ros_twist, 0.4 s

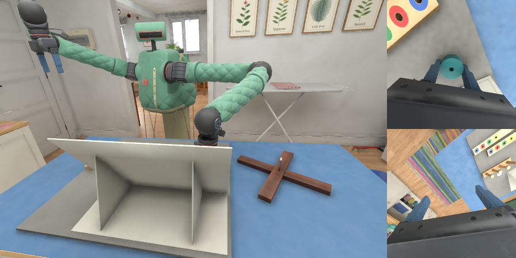R 738 3 395, 0 0 -100, 0 100 0, 110. L 658 711 29, 0 1 -100, 42 91 1, 50. Base. Camera 1134 937 449, -78 -46 -41, -49 87 -4

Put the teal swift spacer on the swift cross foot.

right_twist: {linear: {x: 0.001, y: -0.001, z: 0.000}, angular: {x: 0.00, y: 0.00, z: 0.00}}
right_gripper: {position: 0.110}
left_twist: {linear: {x: -0.049, y: 0.082, z: 0.074}, angular: {x: -0.01, y: 0.02, z: -0.19}}
left_gripper: {position: 0.040}
cmd_vel: {linear: {x: 0.000, y: 0.000}, angular: {z: 0.000}}
